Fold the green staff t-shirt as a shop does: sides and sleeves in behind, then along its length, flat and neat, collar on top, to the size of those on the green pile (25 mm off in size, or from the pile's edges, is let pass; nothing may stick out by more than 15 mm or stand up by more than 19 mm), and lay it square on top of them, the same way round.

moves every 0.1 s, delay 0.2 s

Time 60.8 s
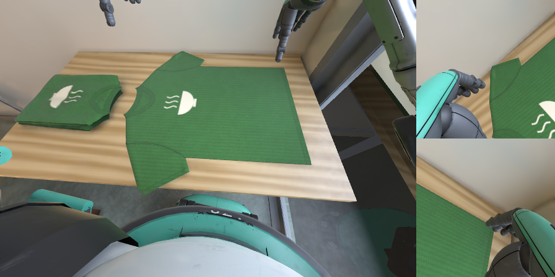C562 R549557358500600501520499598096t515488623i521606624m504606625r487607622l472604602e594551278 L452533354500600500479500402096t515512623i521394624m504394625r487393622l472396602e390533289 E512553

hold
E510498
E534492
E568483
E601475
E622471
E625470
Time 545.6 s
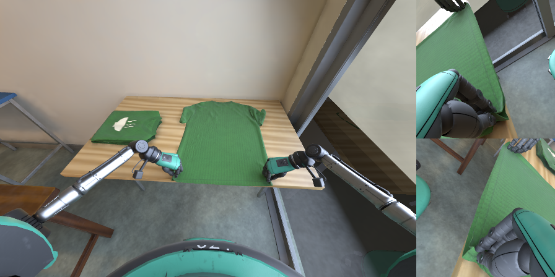C547 R570648325500600501401500513000t514544624i522552626m503549626r488547621l472549609e611578247 L463648330500600500400500496000t516459625i522448626m505450626r487453622l472451609e400586259 E503546

R498501500t507539476 L502501499
L502501500
hold
R499501501 L501501500
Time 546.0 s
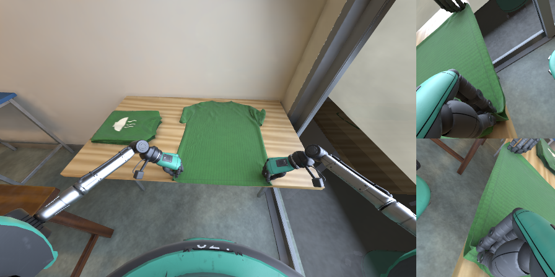C547 R570648325500600501401500513000t514545623i522552626m503549627r488547621l472549609e611578247 L463648330500600500400500496000t516459625i522448626m505450626r487453622l472451609e400586260 E503546

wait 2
R500501500
hold
R500500500
R499497500500501500500 L501497500
R498493501 L502492500500499500500
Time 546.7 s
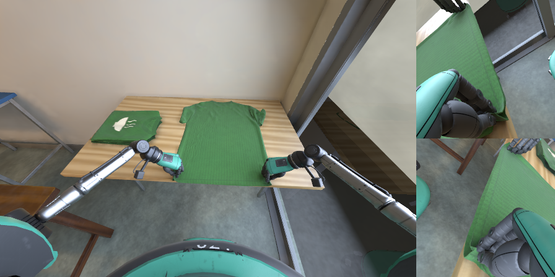C547 R569648325500600501401500513000t514545623i522552626m502550627r488547621l472549609e611579247 L463648330500600500400500496000t516459625i522448626m505450626r487453622l472451609e400586260 E503546

R497489501500501500500 L504488501
R496486501500501500500 L505487501500499500500
R495486501500502500500 L506486501500498500500
R493486502e504494502 L507486501
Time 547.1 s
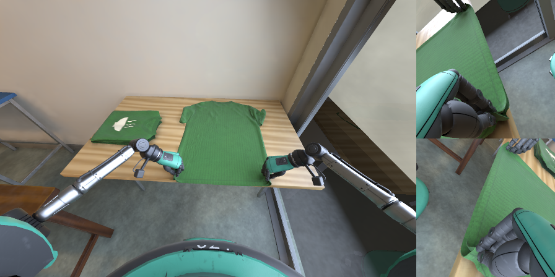C547 R568644325500600501401500514000t514545623i522552626m502550627r488547621l472549609e612577246 L465645330500600500400500495000t516459625i522448626m505450626r487453622l472451609e399585260 E503546

R492487502499502500500 L509486502500498500500
R490488503499502500500 L511487502500498500500
R488488503500502500500 L513487502500498500500
R485489503500502499500 L515488501500498501500
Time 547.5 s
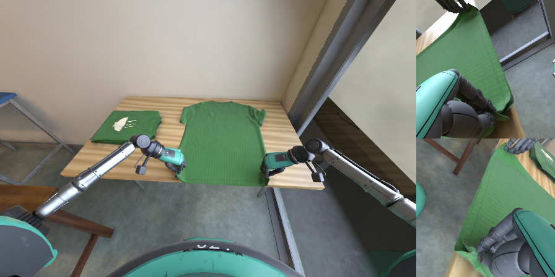C547 R565639326501600500401501517000t514545623i522553626m502550627r488547621l472549609e613576247 L468639330500600500400500492000t516459625i522448626m505450626r487453622l472451609e400585261 E503546

R482489504500503499500 L518489502500497502500
R480490505500503498500 L520490503500497502500
R480492505500503498500 L522492503499497502500
R480495505499503497500 L522494503499497502500
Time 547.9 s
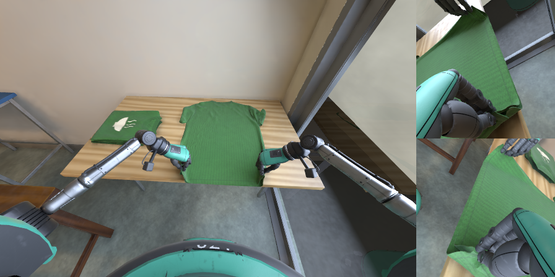C547 R558634328502600500402502520000t514545623i522553626m502550627r488547621l472549609e612576250 L475635331497600500401497488000t516459625i522448626m505450626r487453622l472451609e402586264 E503546

R480497505499503497500 L521497503500497503500
R481500505499503497500 L520500503500497503500
R481503505500504497500 L520503503500497504500
R481506505499504496500 L520505503499496504500
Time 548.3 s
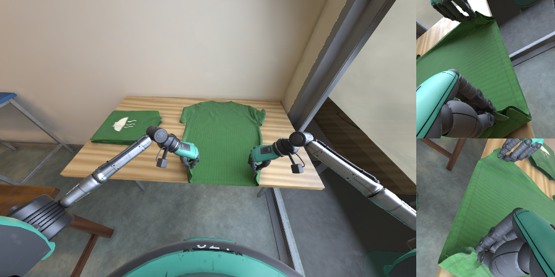C547 R550633330507600498403507524000t514545623i522553626m502550627r488547621l472549609e609578253 L484633332493600499402493484000t516459625i522448626m505450626r487453622l472451609e408587268 E503546

R482506505499504496500 L519507503499496504500
R483507505499503496500 L517508504499497504500
R485508504499503496500 L515509503500497504500
R487508504499503496500 L514508503500497503500
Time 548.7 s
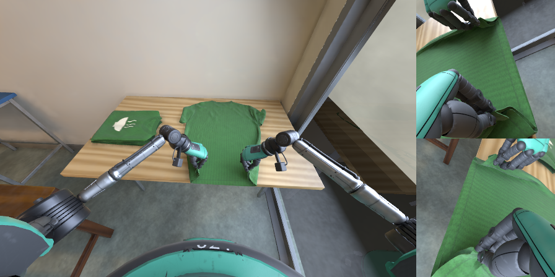C547 R543636332512599496405512529000t514545623i522553626m502550627r488547621l472549609e604581258 L491636334488599497403487479000t516459625i522448626m505450626r487453622l472451609e415589272 E503546

R489509503499502497500i496473486 L512509502500497503500
R491509503500502497500 L510510502500498503500t506458474
R493510502500502498500 L508511501499498503500
R493511502500502498500 L506511502
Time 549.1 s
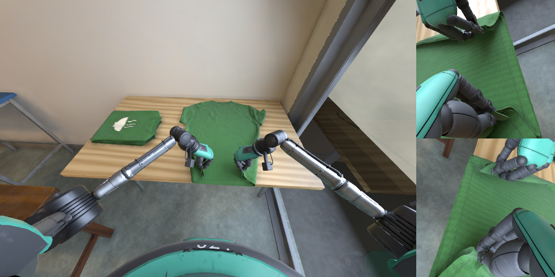C547 R538640333517598494407518532000t514545623i522553626m502550627r488547621l472549609e599583261 L496640335483598496405483476000t516458625i522448626m505450626r487453622l472451609e421590275 E503546

R495510502499501498500 L505510502500499502500
R495508502499501498500 L504509501500499502500
R498505501 L503505501
R499502500
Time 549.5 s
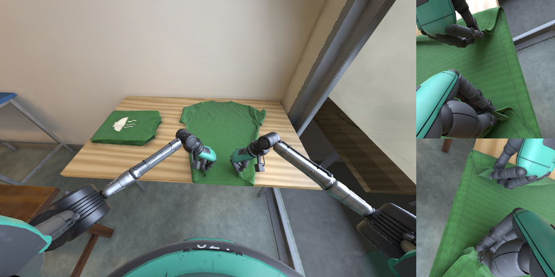C547 R536644334519598493408521534000t514545623i522553626m502550627r488547621l472549609e596585263 L498644335480598495406479474000t516458625i522448626m505450626r487453622l472451609e424591276 E503546

hold
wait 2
Rt507537477i496474487 Lt506458475m500513493
Rt505525486i497483492m502493494r499506501l499505501 Lt504470484i497517492m499505496r499495500l499495501
R500499500t502500497i498501498m501510499r500511500l498512501 Lt501496496i499498498m499491499r500490500l499487501
